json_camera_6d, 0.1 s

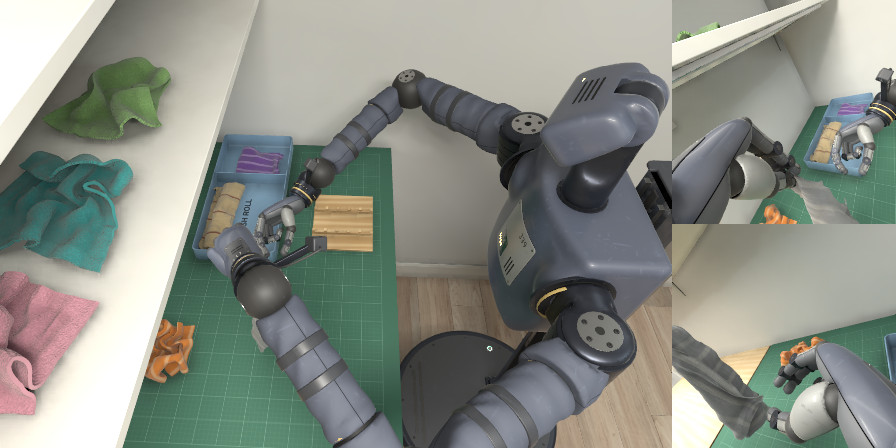R -137 58 1066, 3 94 -33, -100 2 -2, 23, tips 15 27 124, 23 66 125, 6 66 126, -10 40 66, -22 39 59. L -156 55 855, -5 28 96, 59 79 -20, 0, tips 14 -41 126, 25 -48 125, 6 -51 127, -10 -43 56, -22 -42 51. Base. Camera 1840, 0 -63 -78
{"right": {"position": [-0.137, 0.058, 1.066], "rotation": [0.011, -0.330, -0.944, -1.000, 0.023, -0.019], "gripper": 0.023, "thumb": [0.015, 0.027, 0.124], "index": [0.023, 0.066, 0.125], "middle": [0.006, 0.066, 0.126], "ring": [-0.010, 0.040, 0.066], "little": [-0.022, 0.039, 0.059]}, "left": {"position": [-0.156, 0.055, 0.855], "rotation": [0.808, -0.554, 0.202, 0.587, 0.785, -0.195], "gripper": 0.000, "thumb": [0.014, -0.041, 0.126], "index": [0.025, -0.048, 0.125], "middle": [0.006, -0.051, 0.127], "ring": [-0.010, -0.043, 0.056], "little": [-0.022, -0.042, 0.051]}, "base": [0.000, 0.000, 0.000]}

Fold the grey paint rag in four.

{"right": {"position": [-0.146, 0.060, 1.063], "rotation": [0.040, -0.323, -0.945, -0.993, 0.091, -0.073], "gripper": 0.023, "thumb": [0.015, 0.027, 0.124], "index": [0.023, 0.066, 0.125], "middle": [0.006, 0.066, 0.126], "ring": [-0.010, 0.040, 0.066], "little": [-0.021, 0.039, 0.059]}, "left": {"position": [-0.157, 0.056, 0.855], "rotation": [0.853, -0.497, 0.157, 0.521, 0.823, -0.226], "gripper": 0.000, "thumb": [0.016, -0.059, 0.119], "index": [0.022, -0.041, 0.122], "middle": [0.005, -0.040, 0.121], "ring": [-0.010, -0.043, 0.056], "little": [-0.021, -0.041, 0.052]}, "base": [0.000, 0.000, 0.000]}
